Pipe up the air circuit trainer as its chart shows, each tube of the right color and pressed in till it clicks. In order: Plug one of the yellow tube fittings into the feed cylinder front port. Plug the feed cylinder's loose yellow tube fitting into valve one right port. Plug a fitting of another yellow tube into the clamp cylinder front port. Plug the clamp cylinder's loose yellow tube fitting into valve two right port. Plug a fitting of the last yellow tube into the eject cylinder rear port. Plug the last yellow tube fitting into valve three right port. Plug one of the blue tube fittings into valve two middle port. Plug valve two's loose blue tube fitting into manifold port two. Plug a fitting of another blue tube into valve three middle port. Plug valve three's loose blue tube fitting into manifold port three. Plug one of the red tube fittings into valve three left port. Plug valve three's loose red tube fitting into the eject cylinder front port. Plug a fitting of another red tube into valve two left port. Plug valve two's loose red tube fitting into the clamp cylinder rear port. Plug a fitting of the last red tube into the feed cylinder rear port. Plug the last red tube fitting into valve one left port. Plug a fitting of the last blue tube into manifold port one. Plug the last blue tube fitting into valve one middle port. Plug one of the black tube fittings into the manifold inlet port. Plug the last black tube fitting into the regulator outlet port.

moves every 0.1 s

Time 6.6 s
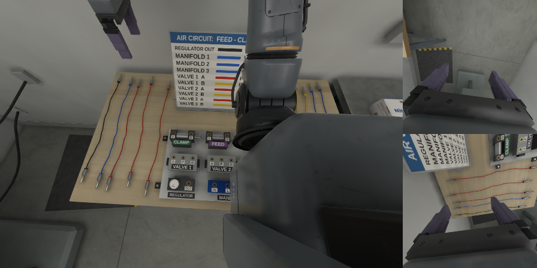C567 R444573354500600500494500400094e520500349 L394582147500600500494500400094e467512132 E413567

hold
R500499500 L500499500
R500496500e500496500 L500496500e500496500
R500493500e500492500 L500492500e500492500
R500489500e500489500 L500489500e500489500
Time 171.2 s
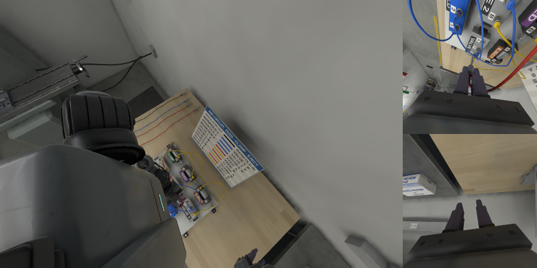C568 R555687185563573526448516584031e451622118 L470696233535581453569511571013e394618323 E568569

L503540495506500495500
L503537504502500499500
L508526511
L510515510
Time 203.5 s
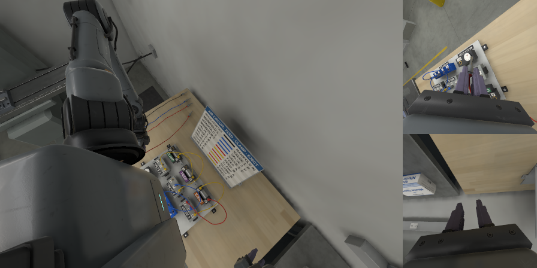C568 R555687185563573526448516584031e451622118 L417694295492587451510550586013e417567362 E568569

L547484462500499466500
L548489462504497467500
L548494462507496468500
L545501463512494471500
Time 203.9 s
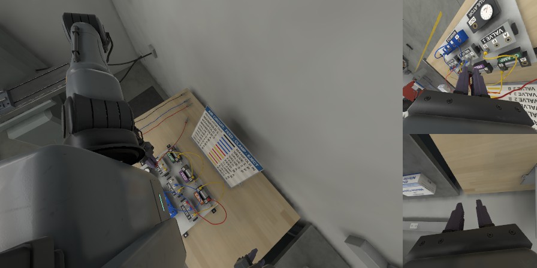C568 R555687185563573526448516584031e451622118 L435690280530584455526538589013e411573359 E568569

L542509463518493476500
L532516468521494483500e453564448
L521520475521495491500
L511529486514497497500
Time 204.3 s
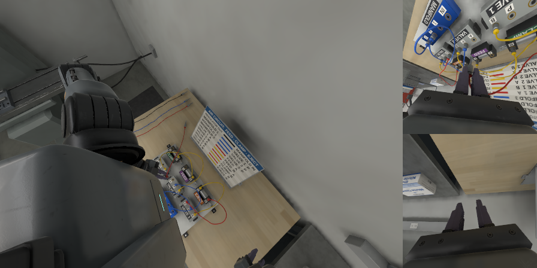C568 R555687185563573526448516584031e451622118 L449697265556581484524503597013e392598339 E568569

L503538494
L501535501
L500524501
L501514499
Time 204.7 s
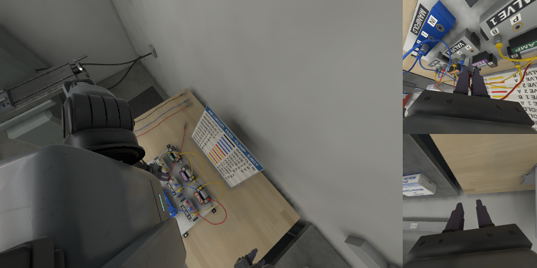C568 R555687185563573526448516584031e451622118 L450709265556582486524501597013e390607331 E568569

L504507499
L504503500
L501501500
hold
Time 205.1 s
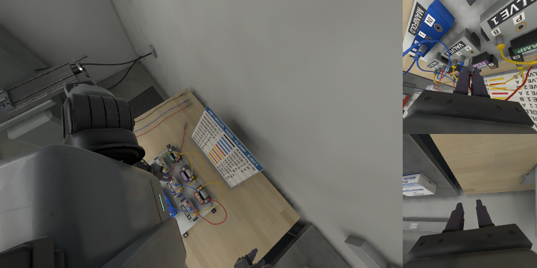C568 R555687185563573526448516584031e451622118 L451711265556582486524501597013e391608330 E568569

hold
L500504500501499500500
L499508500
L500508500
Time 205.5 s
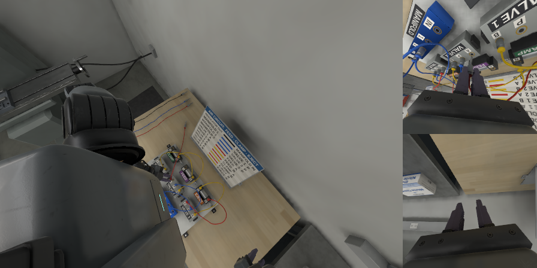C568 R555687184563573526448516584031e451622118 L451713265556582487523500597013e390610329 E568569

L500506500
L500506500
L500507500
L500505500
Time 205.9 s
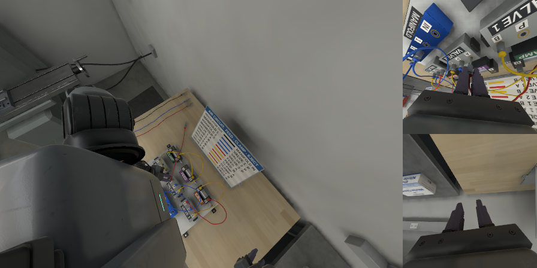C568 R555687185563573526448516584031e451622118 L451716265556582487523500597013e391611328 E568569

hold
L500500500
hold
L500501500
L500510500
L500519500
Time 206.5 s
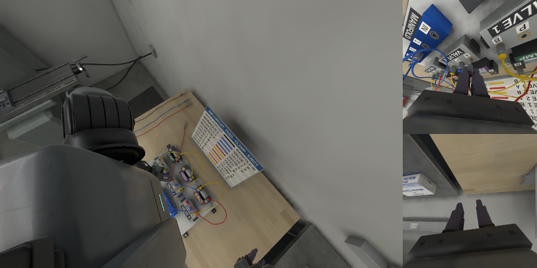C568 R555687185563573526448516584031e451622118 L451718265556582487523500597013e391612327 E568569

L500523500
L499525501
L499523501
L499516501
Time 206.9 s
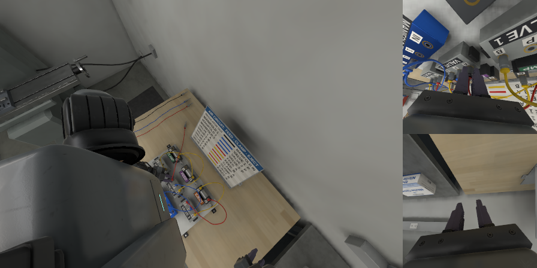C568 R555688185563573526448516584031e451622118 L451724265558580486523500597013e391615324 E568569

hold
hold
L499506501501500502500
L500500501501500501500
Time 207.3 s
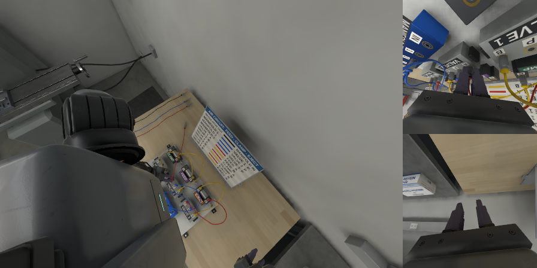C568 R555688185563573526448516584031e451622118 L451724265559580486523500597013e391615324 E568569

L500498500501500500500
hold
hold
hold
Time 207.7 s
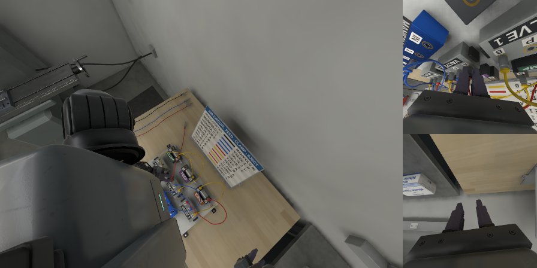C568 R555687185563573526448516584031e451622118 L451724265558580487523500597013e391615324 E568569

L500498500500499499518
hold
hold
hold
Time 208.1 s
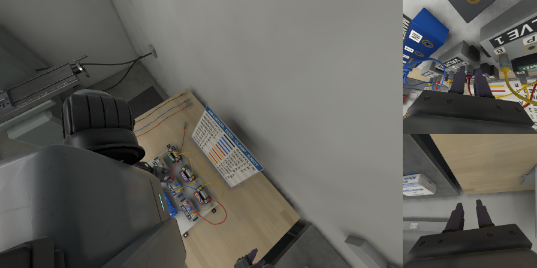C568 R555687185563573526448516584031e451622118 L451724265559580487522500598024e391615323 E568569

L499500501
hold
L498498501
L489487502
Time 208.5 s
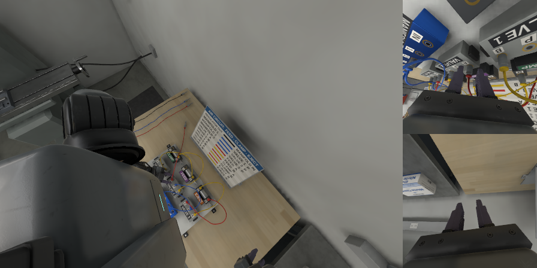C568 R555687185563573526448516584031e451622118 L451723265559580487522499598031e391615324 E568569

L479476504
L475471506
L477469506
L486466503
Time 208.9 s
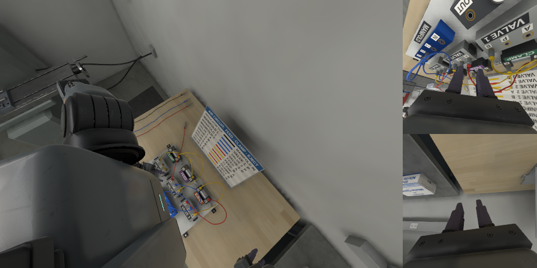C568 R555687185563573526448516584031e451622118 L441711267559580487522500598031e388605330 E568569

L497465503501501501500
L507476515506504506500
L514488531512507512500
L521493544517511517500
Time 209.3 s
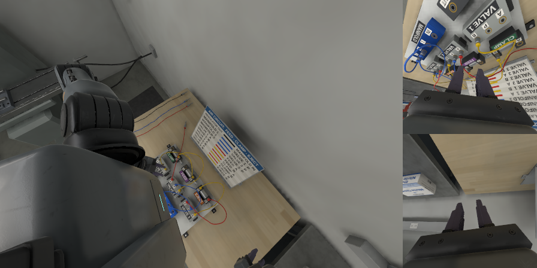C568 R555687185563573526448516584031e451622118 L443700274550586492528493596031e390597338 E568569

L526494550521515521500
L527496551523518521500e524501518
L526498550523519521500e521508512
L524501549522519521500
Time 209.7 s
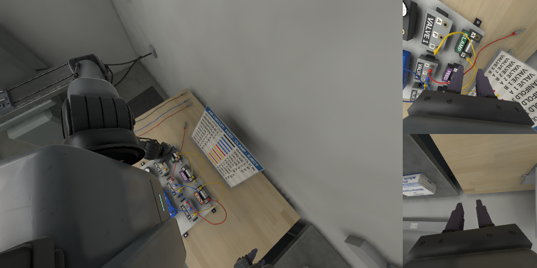C568 R555687185563573526448516584031e451622118 L456698299519597517560475576031e400596347 E568569

L521503547521518520500
L516504537517515515500
L510505525512511511500e528521504
L507506521510510509500e536515509
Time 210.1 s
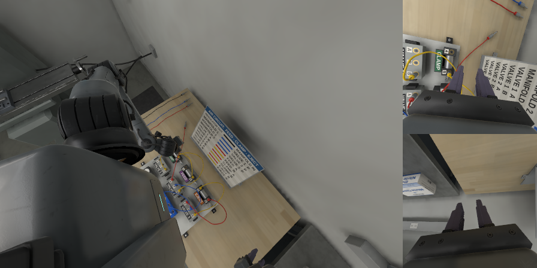C568 R555687185563573526448516584031e451622118 L462700313505593536579474555031e409604348 E568569

L508506521510510509500e537505514
L509509526512512510500e536499515
L509514533515517513500e537500512
L508520536517521516500e539503509
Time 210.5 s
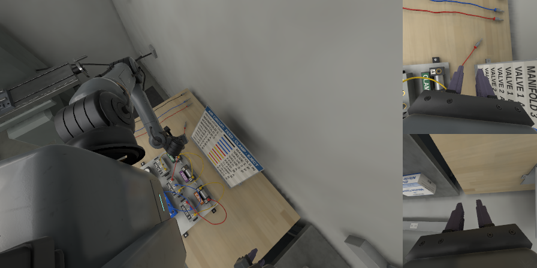C568 R555687185563573526448516584031e451622118 L466706326499584554593481530031e426606353 E568569

L504528537518524517500
L500532535517524515500
L495532528514521512500
L494529520509516508500
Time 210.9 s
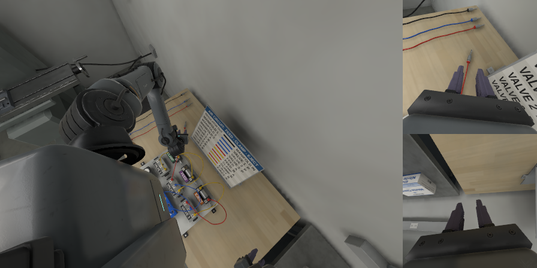C568 R555687185563573526448516584031e451622118 L466719340506569572600498495031e445610353 E568569

L496522512504508504500
L499514507
L499509503
L500505502
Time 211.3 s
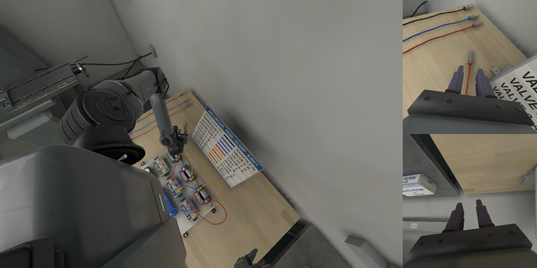C568 R555687185563573526448516584031e451622118 L465725343507567574600500491031e448613351 E568569

hold
hold
hold
L501509516507502500500
L503518530513505499500
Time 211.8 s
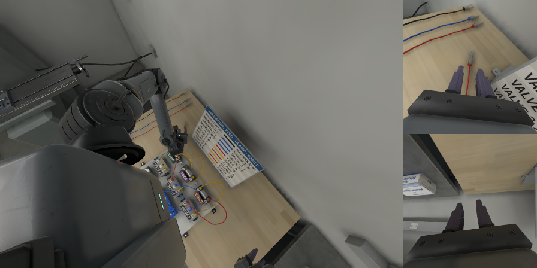C568 R555687185563573526448516584031e451622118 L465727346508564576599500489031e449615350 E568569

L505521528509504499500
L503519519
L500514511
L500509504
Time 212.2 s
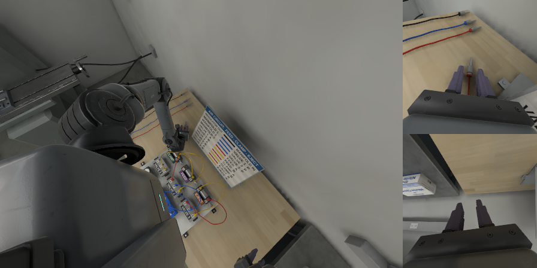C568 R555687185563573526448516584031e451622118 L467735355511558581599500486031e450621345 E568569

L500504501
hold
hold
L500500500500500500469
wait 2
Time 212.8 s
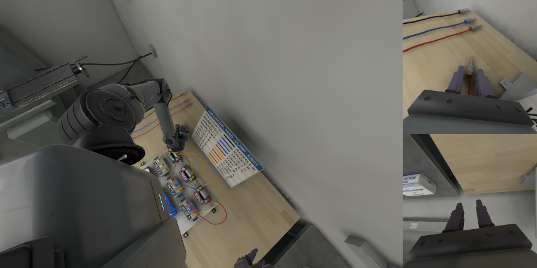C568 R555687185563573526448516584031e451622118 L467736355511558581599500486031e450621345 E568569

hold
hold
hold
hold
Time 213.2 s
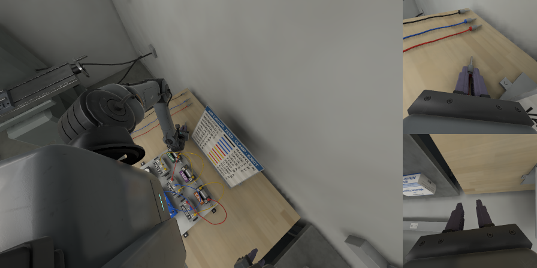C568 R555687185563573526448516584031e451622118 L467736355511558581599500486013e450621345 E568569

hold
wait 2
L501488500
L500476500499500500500
L498475496491499499500
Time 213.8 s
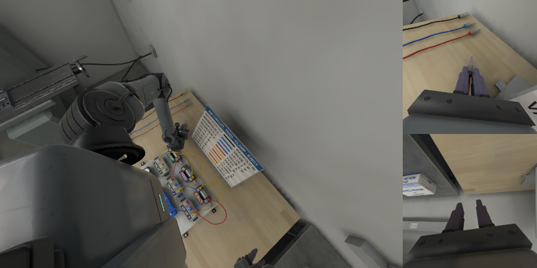C568 R555687185563573526448516584031e451622118 L467729355511560579599500486013e450617348 E568569

L495478490482497499500
L492475483474497499500
L492470479469497499500
L491466477467497499500
